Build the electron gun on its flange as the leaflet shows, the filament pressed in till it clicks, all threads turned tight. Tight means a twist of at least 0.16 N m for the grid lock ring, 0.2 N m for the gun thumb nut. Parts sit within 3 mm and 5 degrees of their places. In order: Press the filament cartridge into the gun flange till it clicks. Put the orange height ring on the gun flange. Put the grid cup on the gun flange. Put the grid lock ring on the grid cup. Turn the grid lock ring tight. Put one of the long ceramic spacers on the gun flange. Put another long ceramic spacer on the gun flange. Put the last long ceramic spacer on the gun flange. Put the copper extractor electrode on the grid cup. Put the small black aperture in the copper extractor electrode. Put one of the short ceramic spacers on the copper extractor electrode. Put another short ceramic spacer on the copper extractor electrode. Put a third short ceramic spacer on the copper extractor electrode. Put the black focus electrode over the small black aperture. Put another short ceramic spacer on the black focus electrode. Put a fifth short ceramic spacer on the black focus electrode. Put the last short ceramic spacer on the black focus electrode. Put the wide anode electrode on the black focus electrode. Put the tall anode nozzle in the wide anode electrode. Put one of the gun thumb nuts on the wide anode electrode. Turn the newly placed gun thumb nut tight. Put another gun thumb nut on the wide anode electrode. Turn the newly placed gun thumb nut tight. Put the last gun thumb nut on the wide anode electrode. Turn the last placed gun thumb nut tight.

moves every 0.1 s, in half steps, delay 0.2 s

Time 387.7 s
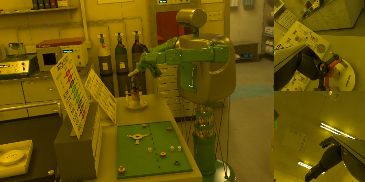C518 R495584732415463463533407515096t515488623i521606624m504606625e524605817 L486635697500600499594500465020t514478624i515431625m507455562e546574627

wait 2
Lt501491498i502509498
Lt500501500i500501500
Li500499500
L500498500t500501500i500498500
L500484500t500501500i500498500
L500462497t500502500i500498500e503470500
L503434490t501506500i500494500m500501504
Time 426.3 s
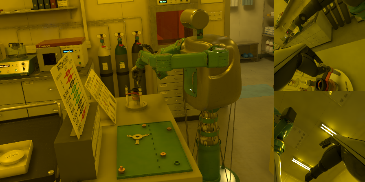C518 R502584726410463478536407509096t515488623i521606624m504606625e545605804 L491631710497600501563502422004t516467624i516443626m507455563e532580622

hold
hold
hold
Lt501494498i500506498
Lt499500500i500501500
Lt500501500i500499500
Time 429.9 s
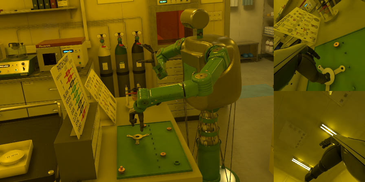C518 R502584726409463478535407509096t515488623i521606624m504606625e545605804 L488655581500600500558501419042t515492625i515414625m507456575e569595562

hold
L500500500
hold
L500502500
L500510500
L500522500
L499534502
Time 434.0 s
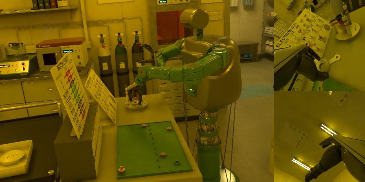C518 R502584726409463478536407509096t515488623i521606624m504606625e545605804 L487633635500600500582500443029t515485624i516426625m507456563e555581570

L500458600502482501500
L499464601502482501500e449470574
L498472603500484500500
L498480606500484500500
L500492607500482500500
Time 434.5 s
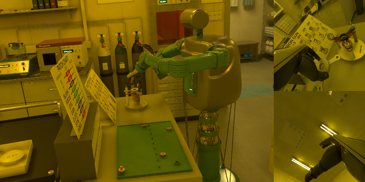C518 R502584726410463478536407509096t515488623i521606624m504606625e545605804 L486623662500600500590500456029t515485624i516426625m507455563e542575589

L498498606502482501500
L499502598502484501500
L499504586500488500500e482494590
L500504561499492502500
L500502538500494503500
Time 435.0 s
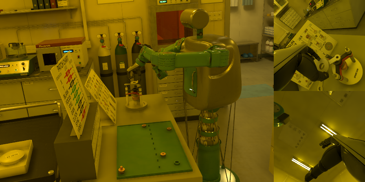C518 R502584726409463478536407509096t515488623i521606624m504606625e545605804 L486622690500600500596500470029t515485624i516426625m507455563e533574615

L500500516
hold
L500498500
hold
hold
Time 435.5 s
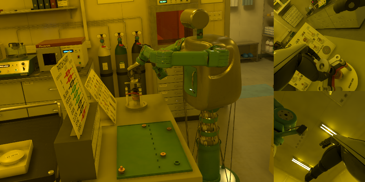C518 R502584726410463478536407509096t515488623i521606624m504606625e545605804 L486623697499600500597501474029t515485624i516426625m507455563e533574620

L500500500498500499500
L498502499
L498502499497498500500
L500502500496498502500
L499506502
L499512502
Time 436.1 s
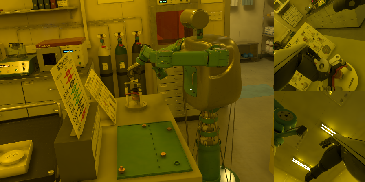C518 R502584726410463478536407509096t515488623i521606624m504606625e545605804 L486623697500600498597500475029t515485624i516426625m507455563e532573621

L500514500
L500512500
L500508500
hold
hold
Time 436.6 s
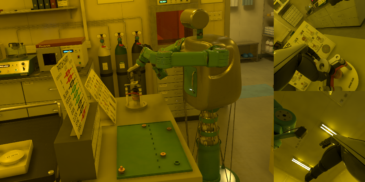C518 R502584726410463478536407509096t515488623i521606624m504606625e545605804 L486626697499600498597500475029t515485624i516426625m507455563e532575621

hold
L503506500498500499500t503475495
L503514500
L500516500
L500512500
hold
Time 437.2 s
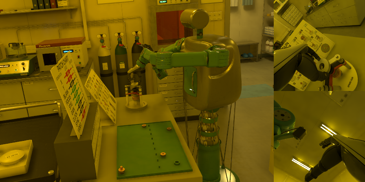C518 R502584726410463478536407509096t515488623i521606624m504606625e545605804 L486629697500600497597500475029t516485625i516426625m507455563e532577622

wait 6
Lt501487498i501512498
Lt499500500i500501500
Lt500501500i500499500
L502496501t500502500i500499500
L502480501t500502500i500498500
L499464494t500502500i500498500
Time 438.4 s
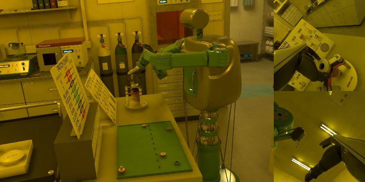C518 R502584726410463478536407509096t515488623i521606624m504606625e545605804 L486630697500600497597500475032t516487625i516424625m507455563e532577622

L494454469500496500500t500506500i500492500m500501504
L487460442500492500500t500504500m500502507e506472454
L483492418500488500500m500502507e508488438
L480528406500484500500m500500506e510512432
L481546401500482500500m500499505e513524431
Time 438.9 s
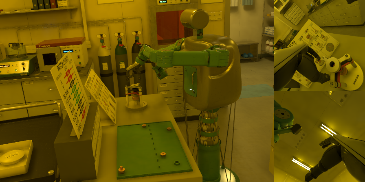C518 R502584726410463478536407509096t515488623i521606624m504606625e545605804 L484622686499600497598500480040t516492625i516416625m507457569e533572613

L481550398500480500500t499500500e516526434
L480550400500480500500e520524436
L481550401498482499500
L482544407498484499500
L484540416500484500500
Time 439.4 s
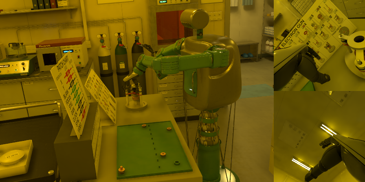C518 R502584726409463478535407509096t515488623i521606624m504606625e545605804 L479634659500600497600500497041t515492625i516415625m507456574e538579595

L487530439500488500500
L491520463500494500500
L495508483
L499502494
hold
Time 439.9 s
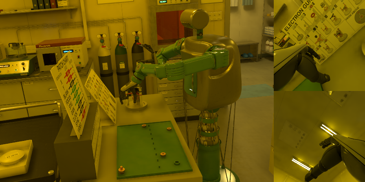C518 R502584726410463478536407509096t515488623i521606624m504606625e545605804 L476641645500600497600500506041t515492625i516415625m507456574e542583588

hold
hold
B501505500
L500500500500498500500 B502514500
B504525500
L502500494500500500500 B506534500
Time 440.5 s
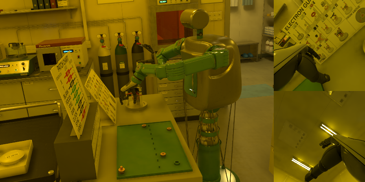C518 R502584724410463478536407509096t515488623i521606624m504606625e545605801 L476641643500600497600500506041t515492625i516415625m507456574e542583585

L501500496 B508543499
B509550499
B509556500
B510560500
B511563499
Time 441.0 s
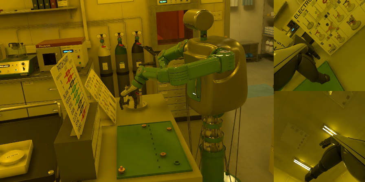C518 R504584698409463478536407509096t515488623i521606624m504606625e547605776 L478641617500600497600500506041t515492625i516415625m507456574e544583560

B511564499
B511564499
B511562499
B510559500
B509554500
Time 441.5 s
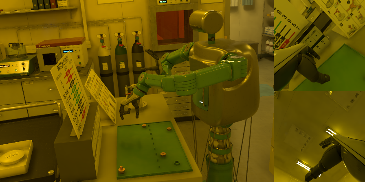C518 R506584662409463479536407508096t515488623i521606624m504606625e550605740 L480641581500600497600500506041t515492625i516415625m507456574e546583524

B508547499
B507540499
L499500504 B506531500
B504522500
B502512500
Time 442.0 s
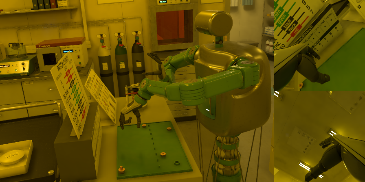C518 R508584637409463479536407508096t515488623i521606624m504606625e551605715 L481641556500600497600500505041t515492625i516415625m507456574e547583499

hold
hold
hold
hold
hold
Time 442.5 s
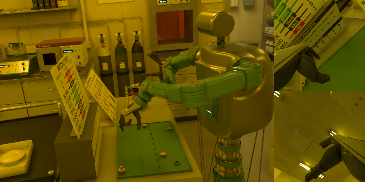C518 R508584635409463479536407508096t515488623i521606624m504606625e552605712 L481641554500600497600500505041t515492625i516415625m507456574e547583496

L496504482t500496500i499505500
L491510463t500491500i499511500
L486518433t500489500i500510500
L482522410503500500500t500491500i500505500
L479524397t501499500i501504500e537508450
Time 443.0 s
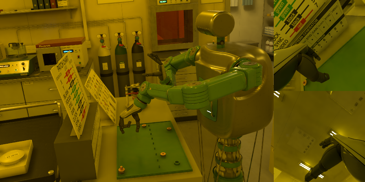C518 R508584634409463479536407508096t515488623i521606624m504606625e552605712 L479644543501600497600500505027t515483625i515425626m507456574e550584492

L477526393502500501500t501492498i501512498m500500498e535506456
L477526393502500501500t500501500i500501500m499500500e533508462
L479526394t500499500e529510469
L481524401502498501500m500500501e524510476
L482522412502498501500e518510484
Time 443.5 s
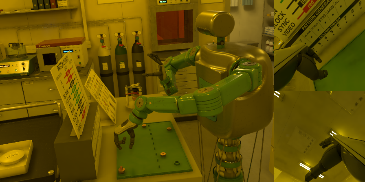C518 R508584634409463479536407508096t515488623i521606624m504606625e552605712 L474650518500600499600500505022t515480624i515429625m506456574e559587481

L485516438
L490508461502500501500
L496504482
hold
hold
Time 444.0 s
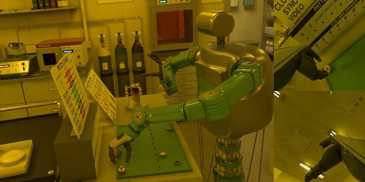C518 R508584634409463479536407508096t515488623i521606624m504606625e552605712 L471654503500600500600500506023t515480624i515427626m506456574e561589478

hold
hold
hold
L500500503
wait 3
L500512500
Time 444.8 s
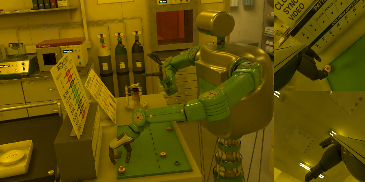C518 R508584634409463479536407508096t515488623i521606624m504606625e551605712 L471654503500600500600500506023t515480624i515427626m506456574e561589478

L499524502
L499536502
L500540500
L501534498
L500522500
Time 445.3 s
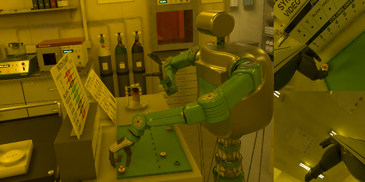C518 R508584634409463479536407508096t515488623i521606624m504606625e551605712 L471661503500600500600500506023t515480624i515427626m506456574e561592480

L500510500
hold
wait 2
L500500500t500497500i500503500
Lt500494500i500505500
Li500506500
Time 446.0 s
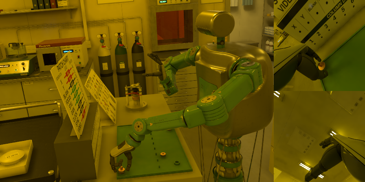C518 R508584634409463479536407508096t515488623i521606624m504606625e552605712 L471663503500600500600500506022t516479624i515428626m506456574e561594480

Lt500495500i500506500
Lt500496500i500506500
Lt499499500i500506500
Lt499498499i500504499
Lt500493498i501507497m500500498
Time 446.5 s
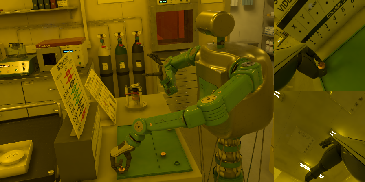C518 R508584634409463479536407508096t515488623i521606624m504606625e552605712 L471663503500600500600500506013t516473625i515435626m506456574e561594480

Lt501488497i502510496m500500497
L500498500t502487497i502510497m500500497
L500484500m500500497
L500466500m500500497
L500442500500504500500t501489497m500500497
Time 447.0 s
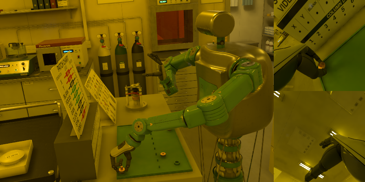C518 R508584634409463479536407508096t515488623i521606624m504606625e551605712 L471662503500600500600500506011t515472624i516436625m507456570e561593480

L500420500498508499500i501511497m500500497e506456487
L500406500498512499500e508448486
L500404500501512498500m500500497e506454489
L500412500501512498500e506462492
L500424500500510500500m500500497e504468495
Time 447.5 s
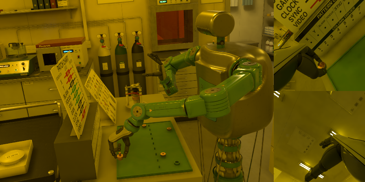C518 R508584634409463479536407508096t515488623i521606624m504606625e551605712 L471642503500600500600500499011t515472624i516436625m507456566e562583477

L500444500500508500500
L500466500
L500486500
hold
hold
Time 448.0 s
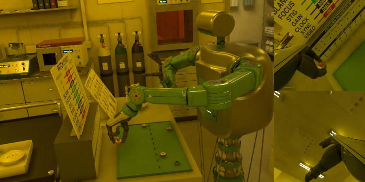C518 R508584634409463479536407508096t515488623i521606624m504606625e552605712 L471629503500600500600500493011t515472624i515436625m507456563e563578476

B500499500
B499493499
B497483497
L499498504 B494471495
B492460493
B491452491
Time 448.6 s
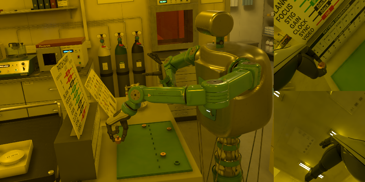C518 R508584642409463480536407508096t515488623i521606624m504606625e552605720 L470629511500600500600500492011t515472624i515436625m507456563e562578483

Lt502490497m500499499 B490445490
B489441489
B488439488
B488439489
B489441490
